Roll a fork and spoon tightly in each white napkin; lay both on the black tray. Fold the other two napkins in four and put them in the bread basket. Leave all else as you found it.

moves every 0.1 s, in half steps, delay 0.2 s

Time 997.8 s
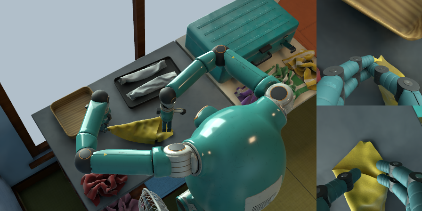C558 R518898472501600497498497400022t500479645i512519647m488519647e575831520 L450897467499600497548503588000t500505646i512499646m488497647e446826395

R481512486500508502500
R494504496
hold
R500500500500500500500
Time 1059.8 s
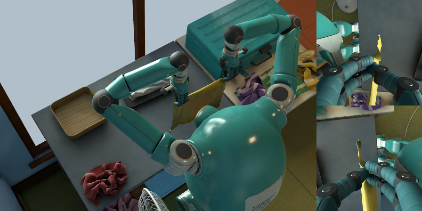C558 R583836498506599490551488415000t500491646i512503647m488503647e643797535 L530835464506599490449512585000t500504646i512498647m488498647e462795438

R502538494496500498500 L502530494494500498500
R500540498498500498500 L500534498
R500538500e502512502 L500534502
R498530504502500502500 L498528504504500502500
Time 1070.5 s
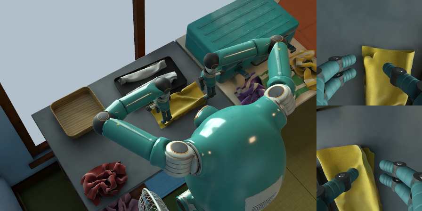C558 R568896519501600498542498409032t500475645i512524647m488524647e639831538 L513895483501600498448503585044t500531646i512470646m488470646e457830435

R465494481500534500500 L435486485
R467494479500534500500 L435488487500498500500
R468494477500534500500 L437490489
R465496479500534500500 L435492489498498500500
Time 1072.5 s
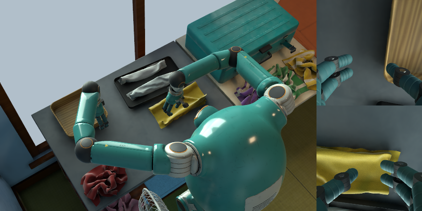C558 R528897494499600499425498434033t500474645i512524647m488524647e594842529 L442893473505600493443509582050t500534645i512467646m488467647e446822404

R487504491500510502500 L480504500
hold
R500500500 L500500500
R500502500500500500500
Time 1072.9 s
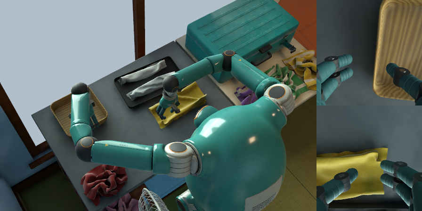C558 R522898490499600499416498445033t500474645i512524647m488524647e588844525 L433895473506600493443509581050t500534645i512467646m488467647e446823405

R500500500
hold
hold
L498510504500500502500t500492500i500508500m500509500
L494520506502500502500t500497500i500502500m500502500
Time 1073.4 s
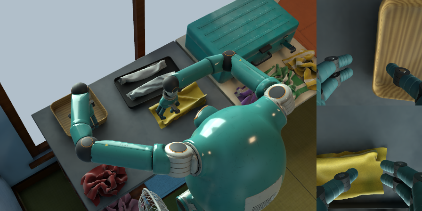C558 R522898490498600499416498446033t500474645i512524647m488524647e588844525 L433895473505600493443509581050t500534645i512467646m488467647e446823405

L491530507504502502500t500489498i500508499m500509498
L492536505504502504500t500495500i500505500m500505500
L494540504i500504500m500505500
L496538502t500497501i500504501m500503501e503512508
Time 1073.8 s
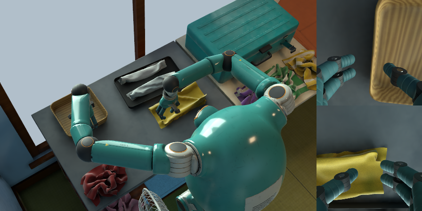C558 R522898490498600499416498446033t500474645i512524647m488524647e588844525 L432899474504600494443507582040t500529645i512471646m488472647e447825406

L498532502t500496499i500503499m500503499e501508508
L500524502t500485495i500511497m500511497
Lt500497499i500502499m500503499
L500502500t500493498i500506499m500506499
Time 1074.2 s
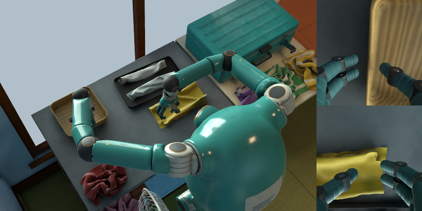C558 R522898490498600499416498446033t500474645i512524647m488524647e588843525 L430907474503600495443505582029t500523645i512476646m488477647e447828407

Lt500508503i500496502m500495502
hold
Lt500501502i500501501m500501501
hold
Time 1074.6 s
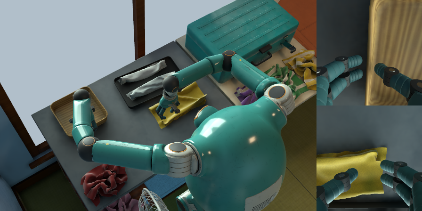C558 R522898490498600499416498446033t500474645i512524647m488524647e588844525 L431908474503600495443505582017t500516643i512482645m488483645e447829408

Li500504500m500505500
Lt500496500i500504500m500505500
Lt500496500i500504500m500504500
Lt500496500i500504500m500505500
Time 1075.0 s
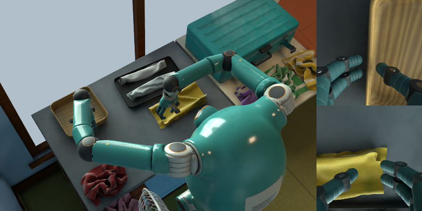C558 R522898490498600499416498446033t500474645i512524647m488524647e588844525 L431909474503600495443506582018t500518645i512482646m488483646e447829408

Lt500496500i500504500m500505500
Lt500496500i500504500m500505500
Lt500496500i500504500m500505500
Lt500496500i500504500m500505500
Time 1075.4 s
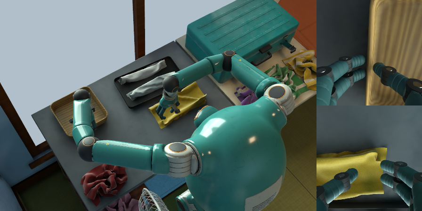C558 R522898490498600499416498446033t500474645i512524647m488524647e588844525 L431908474503600495443506582009t500514645i512486646m488488647e447829408

Lt500496500i500504500m500500499
Lt500501500i500504500m500500499
Lt500499500i500499500m500502499
Lt500496498i500502499m500506499
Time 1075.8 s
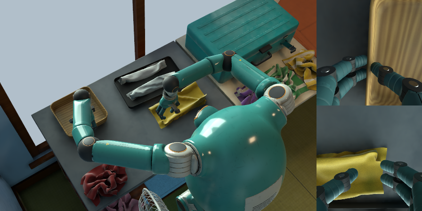C558 R522898490498600499416498445033t500474645i512524647m488524647e588844525 L431908474503600495443505582003t500510646i512490647m488490647e447829408

Lt500491496i500505497m500509497
Lt500489495i500508496m500510496
Li500508497
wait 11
L510500495
L521500490
L531498484
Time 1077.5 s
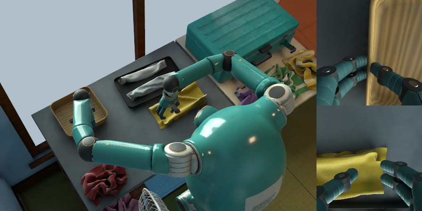C558 R522898490498600499416498446033t500474645i512524647m488524647e588844525 L431909474503600495443505582000t500509645i512491646m488492647e447829408

L539498483
L542498481500502498500
L542500481
L542500479
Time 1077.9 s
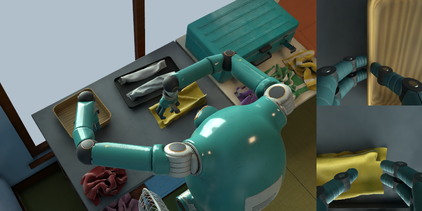C558 R522898490498600499416498446033t500474645i512524647m488524647e588844525 L437908471502600495443505582000t500509645i512491646m488492646e446827404

L542500479498500498500
L540498477
L540500477
L540500477498502500500
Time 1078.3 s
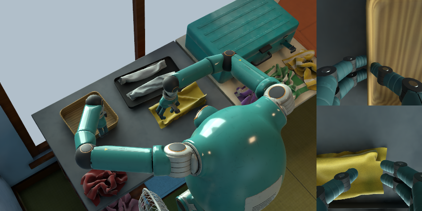C558 R522898490498600499416498446033t500474645i512524647m488524647e588844525 L446908467503600495444506582000t500509645i512491646m488492646e446826399

L540500477
L540500475500502498500
L538500475500502498500
L538500473
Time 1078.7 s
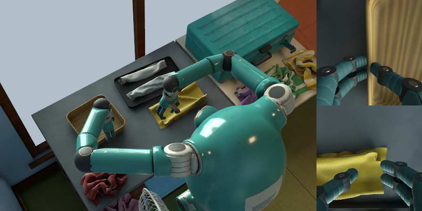C558 R522898490498600499416498446033t500474645i512524647m488524647e588844525 L455908462503600494444507583000t500509645i512491646m488492646e446825395

L538500473498502498500
L536500471
L538500473
L538500473498502500500
